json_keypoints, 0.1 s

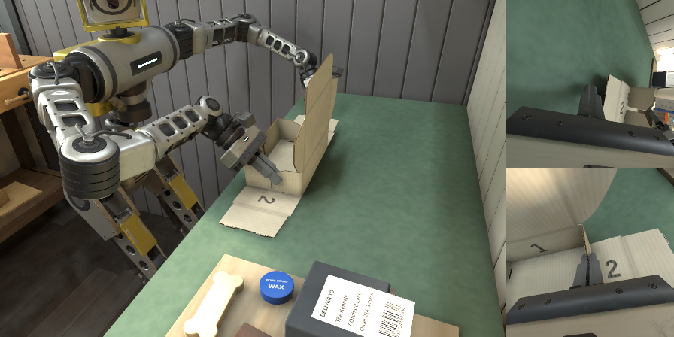R 490 -85 45, 76 6 -64, 0 -99 -10, 2. L 499 302 26, 53 -53 -66, 1 -77 63, 0. Base. Camera 751 -729 492, -38 77 -52, 91 42 -4
{"right": {"points": [398.5, -92.8, 122.3, 490.1, -74.0, 46.3, 490.1, -96.2, 44.1]}, "left": {"points": [435.1, 366.1, 105.4, 498.6, 294.3, 32.5, 498.5, 309.8, 19.8]}, "base": [0.0, 0.0, 0.000]}

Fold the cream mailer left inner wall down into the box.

{"right": {"points": [397.8, -93.3, 121.3, 490.0, -75.0, 46.1, 490.0, -94.9, 44.0]}, "left": {"points": [434.1, 346.2, 97.8, 498.0, 268.0, 32.2, 497.9, 282.5, 18.0]}, "base": [-0.1, 0.0, 0.000]}
